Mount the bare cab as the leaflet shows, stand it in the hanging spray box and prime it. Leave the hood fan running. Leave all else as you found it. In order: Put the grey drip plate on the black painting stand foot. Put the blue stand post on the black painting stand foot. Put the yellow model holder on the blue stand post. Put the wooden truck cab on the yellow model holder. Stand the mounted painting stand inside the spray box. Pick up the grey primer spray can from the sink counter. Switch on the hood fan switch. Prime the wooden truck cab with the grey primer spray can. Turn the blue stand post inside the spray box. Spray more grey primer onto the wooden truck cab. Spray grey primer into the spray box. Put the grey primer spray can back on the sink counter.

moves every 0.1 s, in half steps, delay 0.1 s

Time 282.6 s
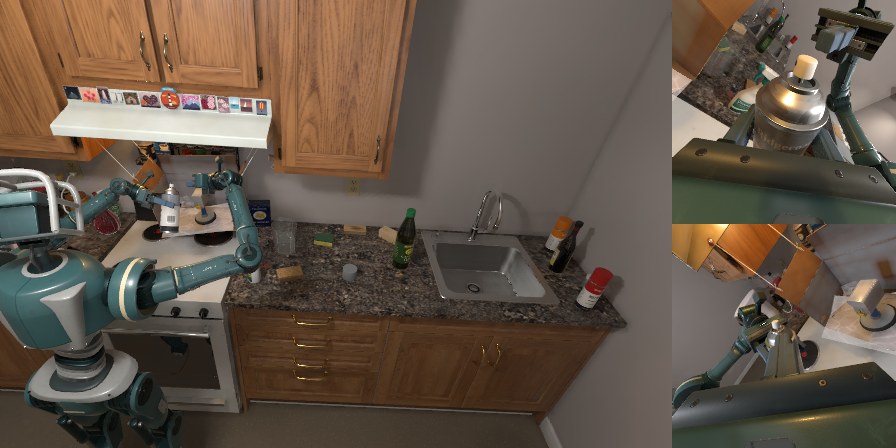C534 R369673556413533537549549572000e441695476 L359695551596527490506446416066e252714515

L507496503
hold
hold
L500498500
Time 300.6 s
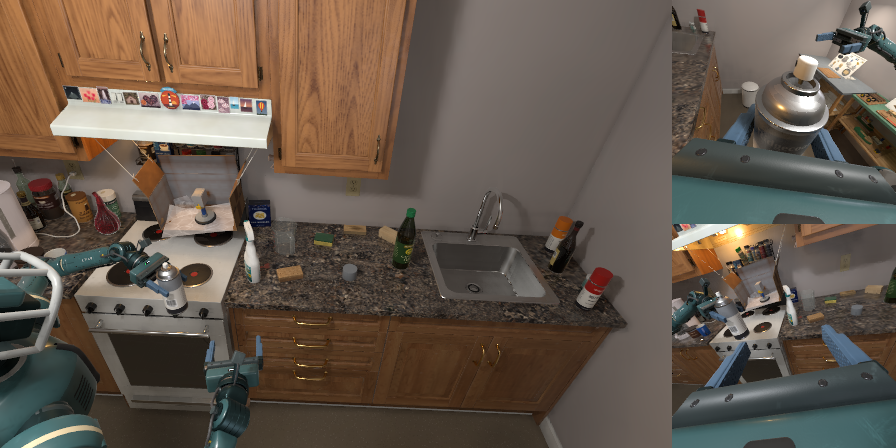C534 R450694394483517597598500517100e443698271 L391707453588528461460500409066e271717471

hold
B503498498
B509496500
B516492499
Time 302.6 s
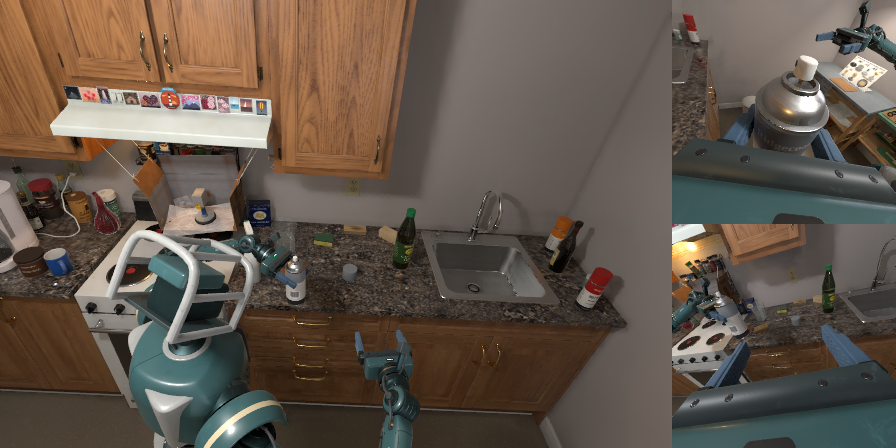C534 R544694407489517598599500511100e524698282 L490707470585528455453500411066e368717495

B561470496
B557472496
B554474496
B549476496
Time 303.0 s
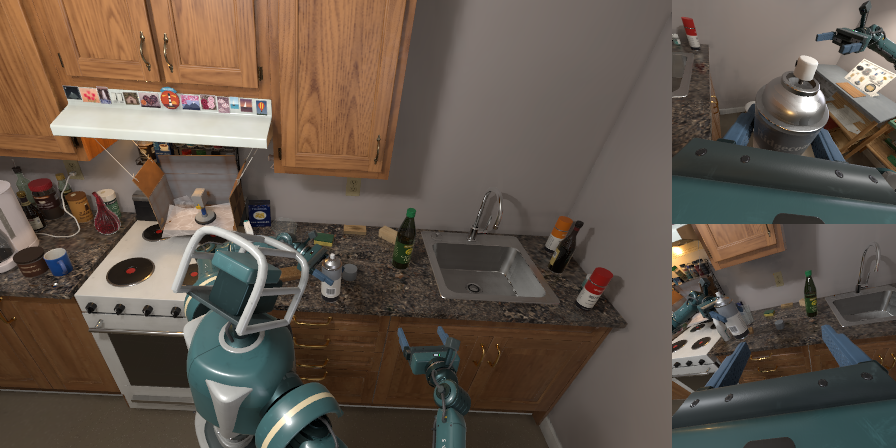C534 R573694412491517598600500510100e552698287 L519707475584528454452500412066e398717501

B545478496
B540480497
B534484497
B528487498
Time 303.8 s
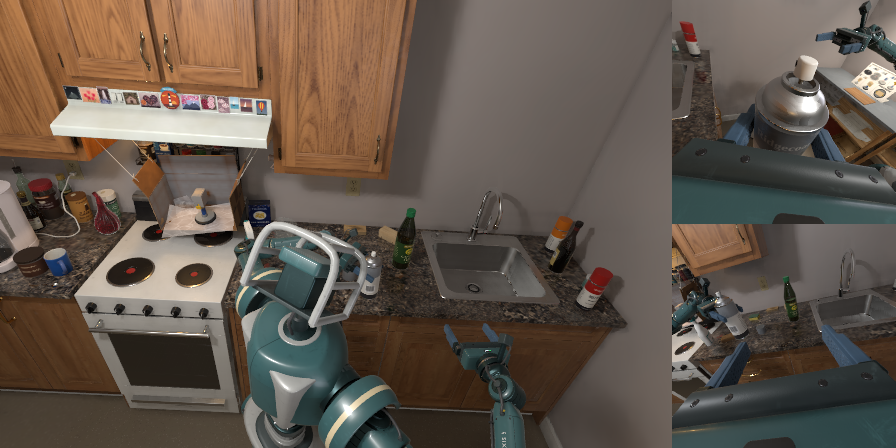C534 R603694416492517598600501508100e582698291 L551707480584528453451500413066e433717509

B505497502
B512494503
B521490505
B529486506
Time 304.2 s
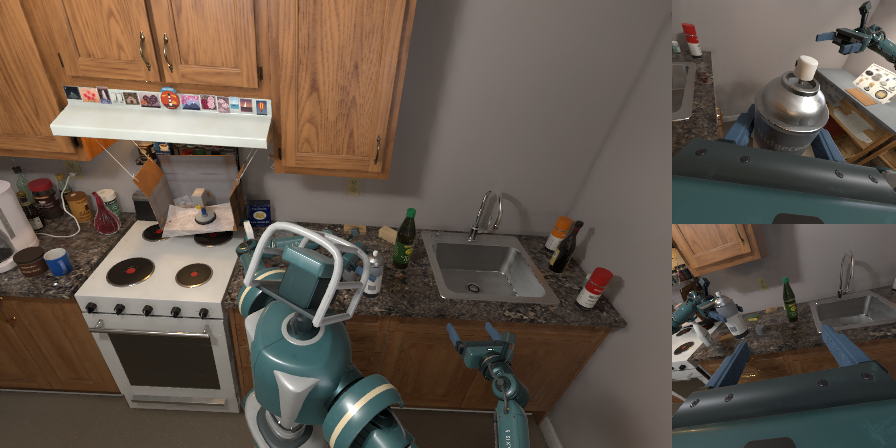C534 R608694417491517598600500509100e589698293 L554707482584527454452500412066e437717509

B536483508
B542481509
B547478511
B552475512
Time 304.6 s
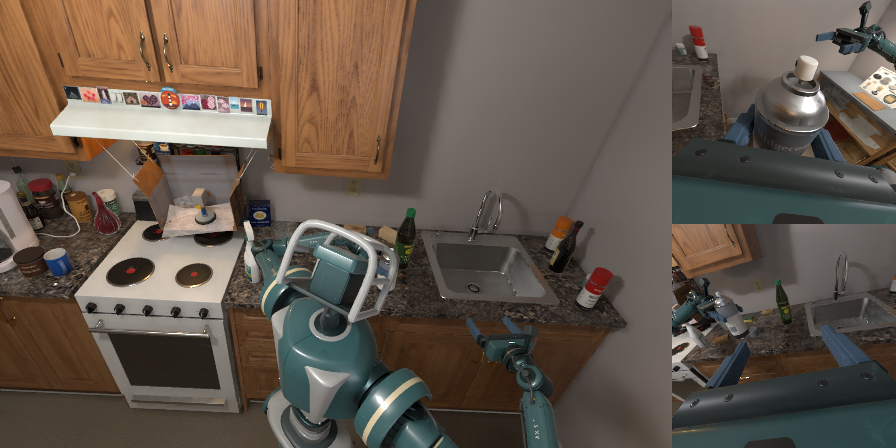C534 R623694423489517598599500511100e603698298 L568707486585528456454500411066e448717511

B557473514
B560472514
B563471515
B565470515
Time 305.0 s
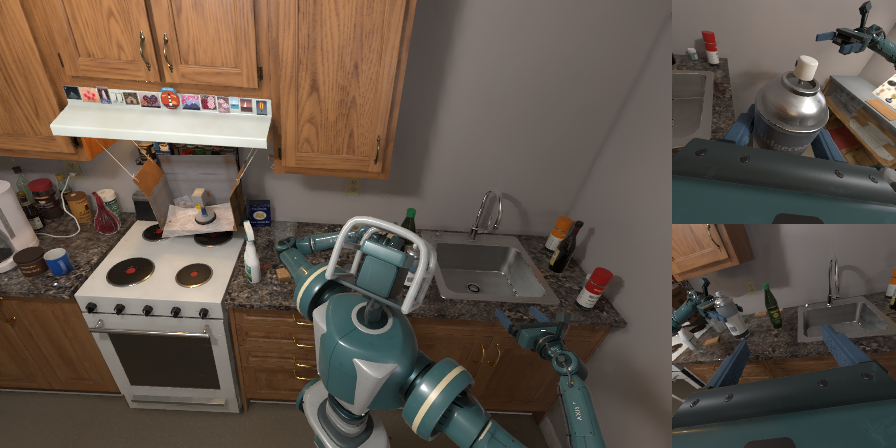C534 R648694435485517597599500515100e632698308 L590707495587528459457500410066e469717515

B565470515
B564470515
B563470514
B562471514
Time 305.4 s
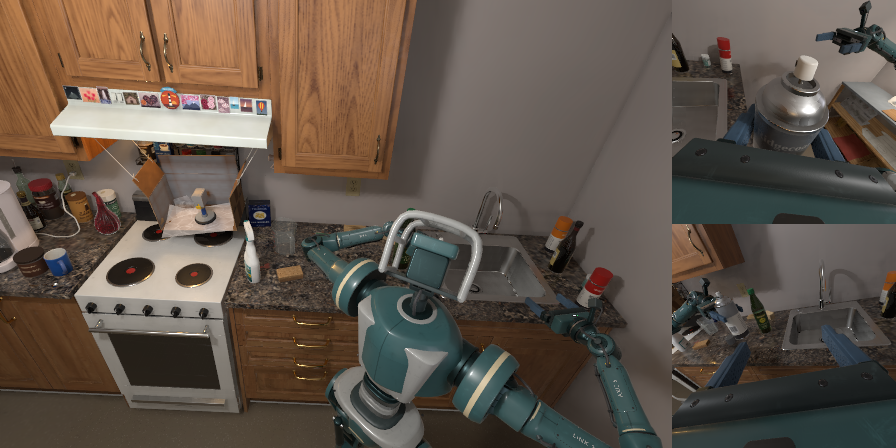C534 R676694449481517597598500520100e666698321 L616707507589528463461500408066e493717521

B560472514
B557474513
B551476512
B545479511
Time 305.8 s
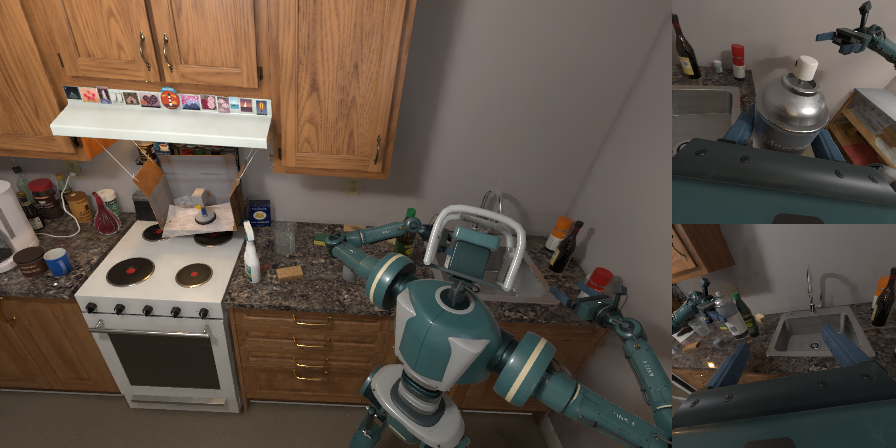C534 R700694462477517596597501523100e696698335 L638708518590528466465500406066e515717527

B539481509
B533484507
B527487506
B520491505
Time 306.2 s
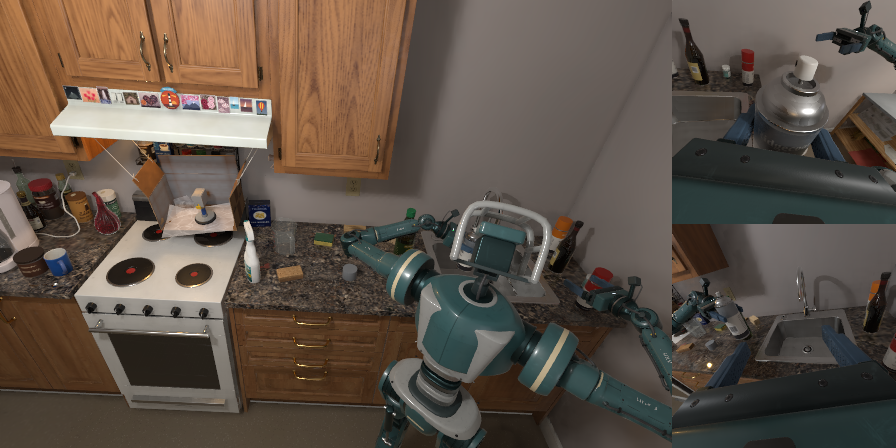C534 R716694471474517595597500526100e716698344 L652707525591528469468500405066e530717532

B512495503
hold
hold
hold
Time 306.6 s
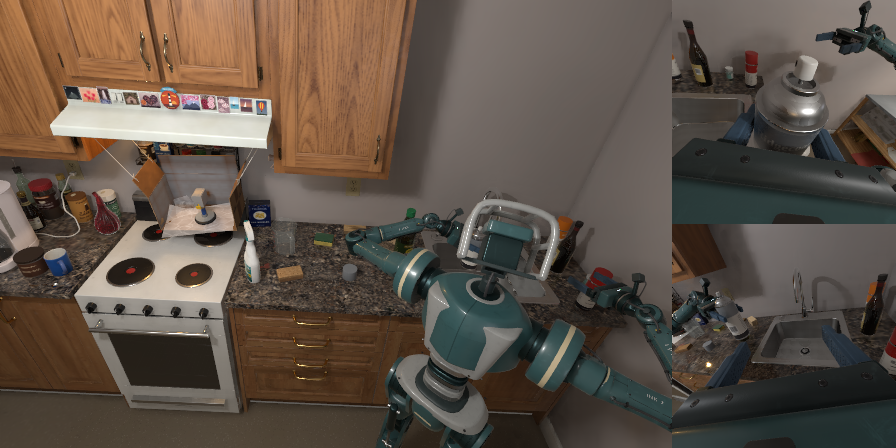C534 R720694474474517595596500527100e723698348 L656707527591528469468500405066e535717533

hold
hold
hold
hold
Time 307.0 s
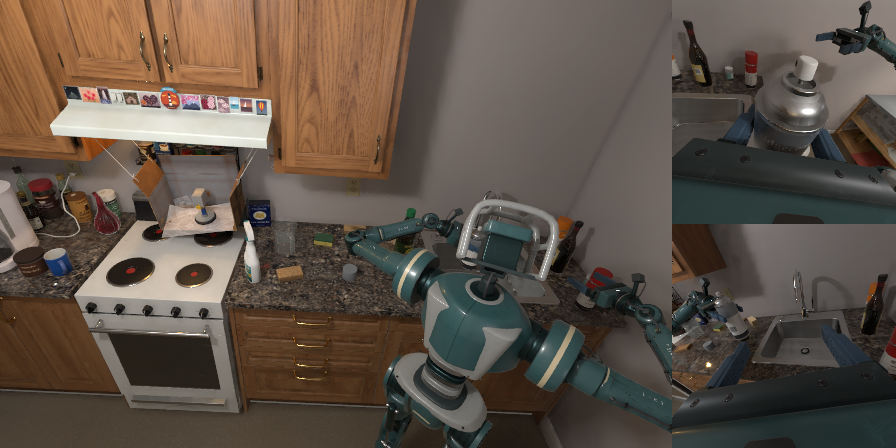C534 R719694474474517595596500527100e723698348 L655707527591528470468500405066e535717533

hold
hold
hold
hold
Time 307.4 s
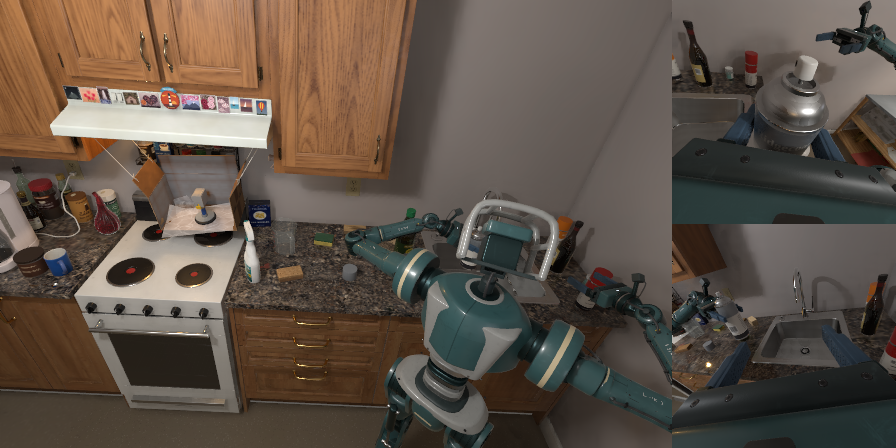C534 R719694474474517595596500527100e723698348 L655707527591528470468500405066e535717533

hold
hold
hold
hold
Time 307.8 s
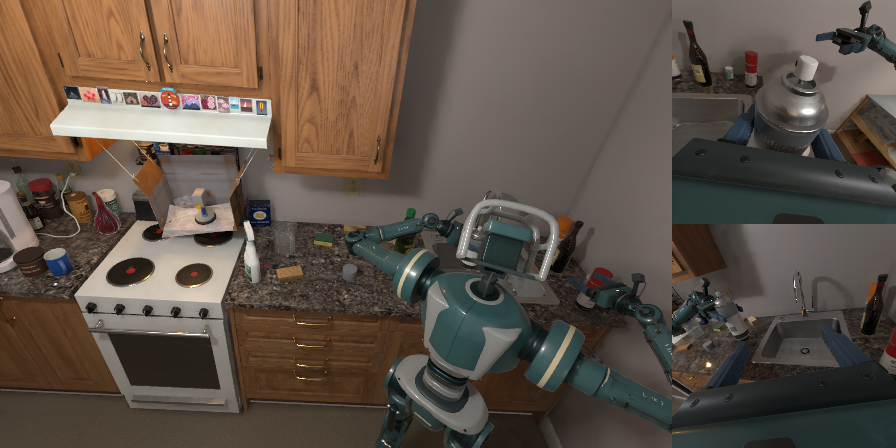C534 R719694474474517595596500527100e723698348 L655707527591528470468500405066e535717533

hold
hold
hold
hold
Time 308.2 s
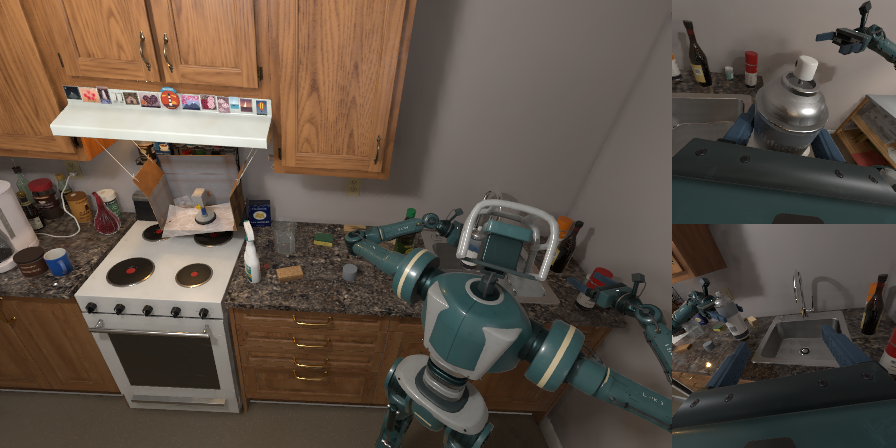C534 R719694474474517595596500527100e723698348 L655707527591528470468500405066e535717533

hold
hold
hold
hold
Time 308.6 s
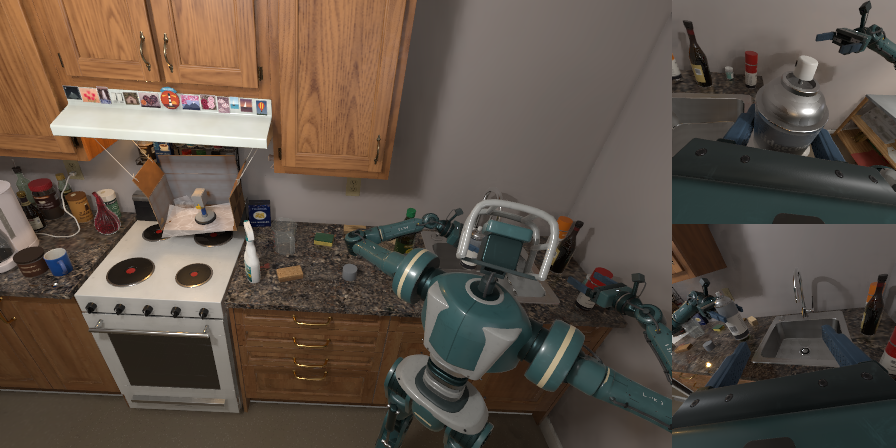C534 R719694474474517595596500527100e723698348 L655707527591528470468500405066e535717533

hold
hold
hold
hold
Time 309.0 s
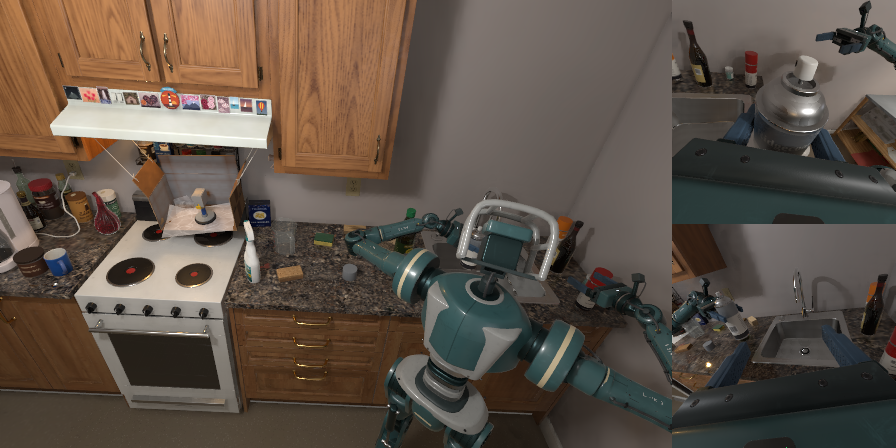C534 R719694474474517595596500527100e723698348 L655707527591528470468500405066e535717533

hold
hold
hold
hold
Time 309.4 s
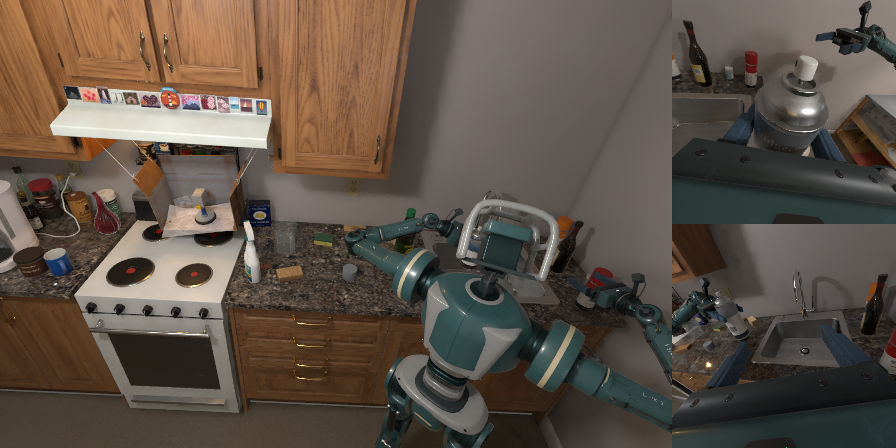C534 R719694474474517595596500527100e723698348 L655707527591528470468500405066e535717533

hold
hold
hold
hold
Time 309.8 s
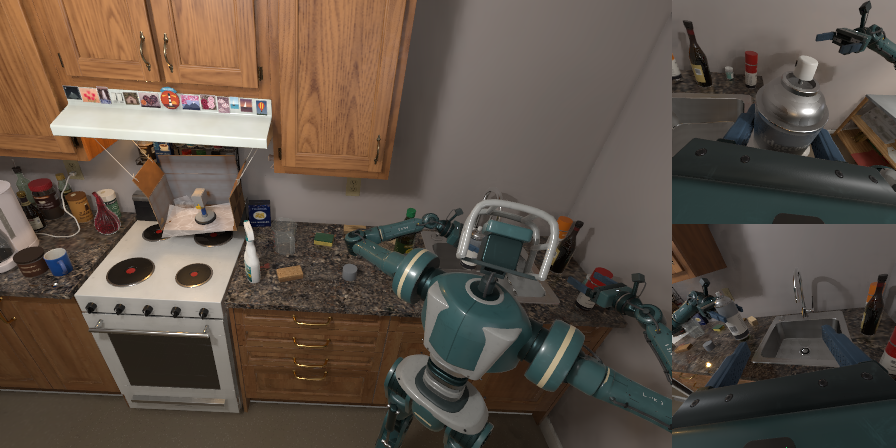C534 R719694474474517595596500527100e723698348 L655707527591528470468500405066e535717533

hold
hold
hold
hold
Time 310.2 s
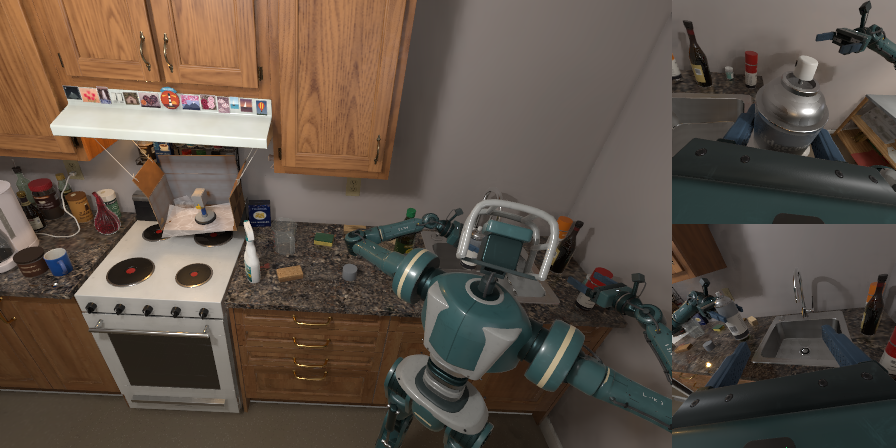C534 R719694474474517595596500527100e723698348 L655707527591528470468500405066e535717533

hold
hold
hold
hold
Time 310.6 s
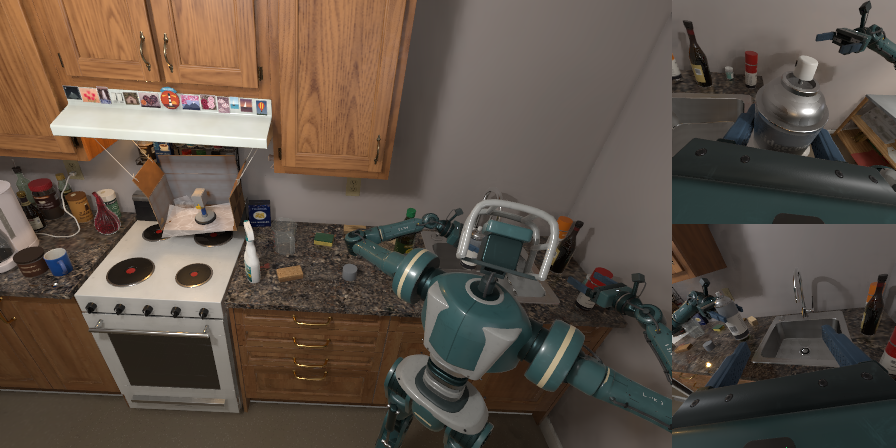C534 R719694474474517595596500527100e723698348 L655707527591528470468500405066e535717533

hold
hold
hold
hold
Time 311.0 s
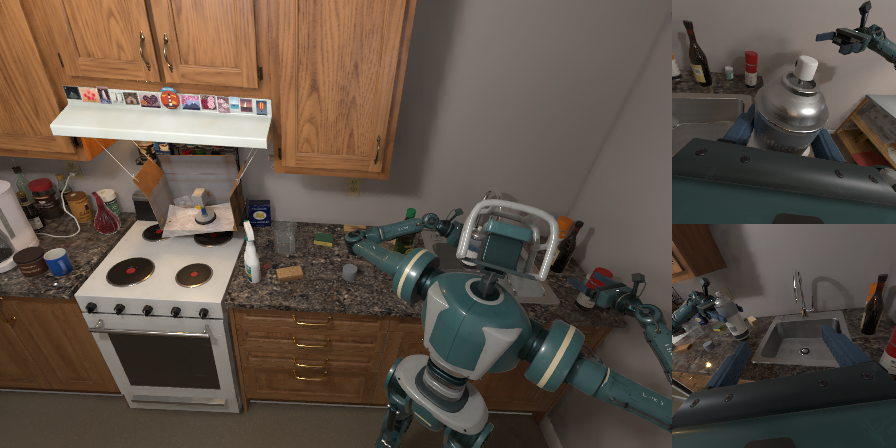C534 R719694474474517595596500527100e723698348 L655707527591528470468500405066e535717533

hold
hold
hold
hold
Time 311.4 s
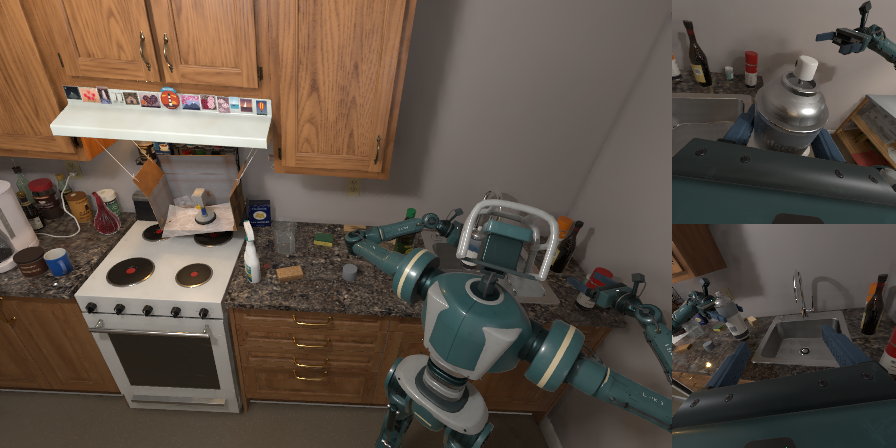C534 R719694474474517595596500527100e723698348 L655707527591528470468500405066e535717533

hold
hold
hold
hold
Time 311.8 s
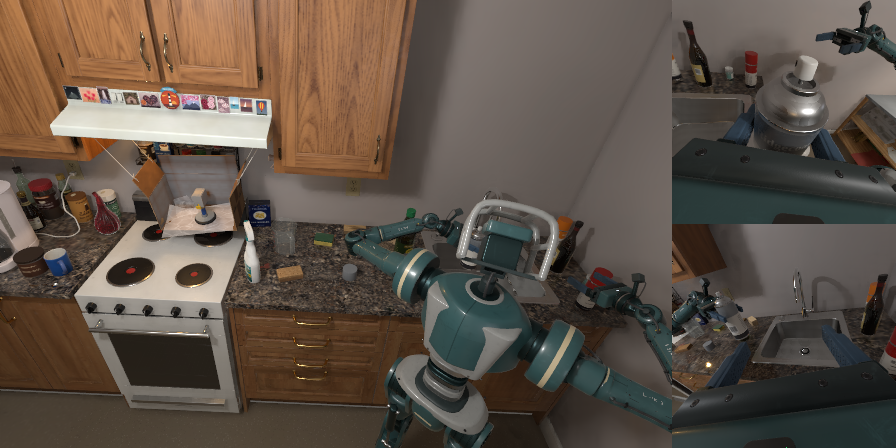C534 R719694474474517595596500527100e723698348 L655707527591528470468500405066e535717533

hold
hold
hold
hold
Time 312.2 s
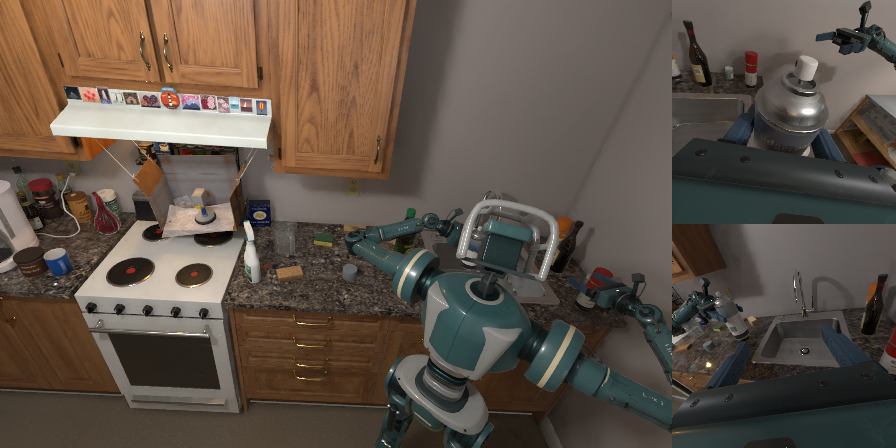C534 R719694474474517595596500527100e723698348 L655707527591528470468500405066e535717533

hold
hold
hold
hold
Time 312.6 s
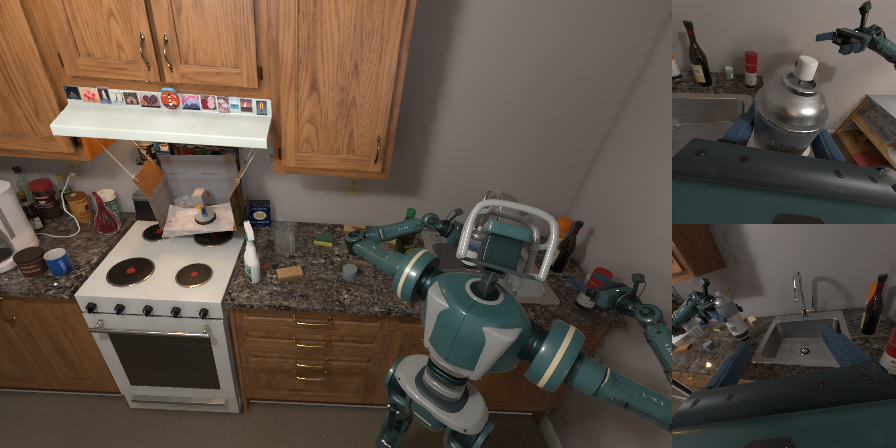C534 R719694474474517595596500527100e723698348 L655707527591528470468500405066e535717533

hold
hold
hold
hold
